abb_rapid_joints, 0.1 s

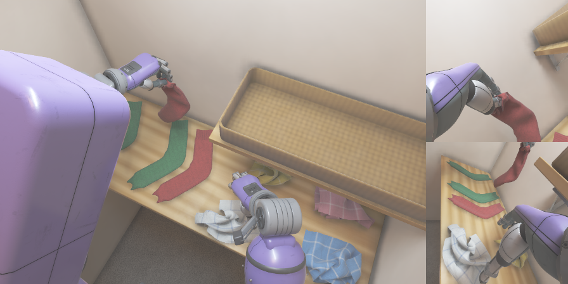R joints 23 20 -6 128 44 -97 -21, 380 -130 963, 0 0 -100, 65 76 0, 96, tips 15 -12 123, 21 106 124, 4 107 125, -13 107 122. L joints 40 14 0 120 25 -79 -3, 551 173 1106, 45 -13 -88, -85 24 -47, 0, tips 16 -46 121, 21 -58 126, 4 -55 124, -12 -51 122. Torso joints 504. Base. Camera 132 -212 1748, 42 26 -87, 44 -90 -5
T_ROB_R: MoveAbsJ [23.1,20.0,-5.9,128.0,43.9,-96.7,-20.6], vmax, fine, tool0;
T_ROB_R: g_MoveTo 96.0;
T_ROB_R: Set_thumb [15.1,-12.1,123.1];
T_ROB_R: Set_index [21.0,106.0,124.1];
T_ROB_R: Set_middle [4.0,106.5,125.3];
T_ROB_R: Set_ring [-12.5,106.7,121.6];
T_ROB_L: MoveAbsJ [40.2,13.6,0.0,119.8,25.2,-78.6,-2.6], vmax, fine, tool0;
T_ROB_L: g_MoveTo 0.0;
T_ROB_L: Set_thumb [15.5,-46.3,121.4];
T_ROB_L: Set_index [21.1,-58.1,125.5];
T_ROB_L: Set_middle [3.7,-55.0,124.3];
T_ROB_L: Set_ring [-12.2,-51.2,121.7];
Set_torso [504.3];
Set_base [0.0,0.0,0.0];

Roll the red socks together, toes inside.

T_ROB_R: MoveAbsJ [23.0,20.0,-5.9,127.9,43.9,-96.6,-20.7], vmax, fine, tool0;
T_ROB_R: Set_thumb [14.9,-12.0,123.1];
T_ROB_R: Set_index [21.1,105.6,124.3];
T_ROB_R: Set_middle [3.9,106.3,125.3];
T_ROB_R: Set_ring [-12.6,106.7,121.6];
T_ROB_L: MoveAbsJ [41.2,12.3,-3.6,118.9,23.0,-77.9,-1.2], vmax, fine, tool0;
T_ROB_L: Set_thumb [21.6,-79.3,100.0];
T_ROB_L: Set_index [19.4,-31.2,112.2];
T_ROB_L: Set_middle [4.7,-44.3,118.9];
T_ROB_L: Set_ring [-12.2,-51.1,121.7];
Set_base [0.0,0.1,0.0];
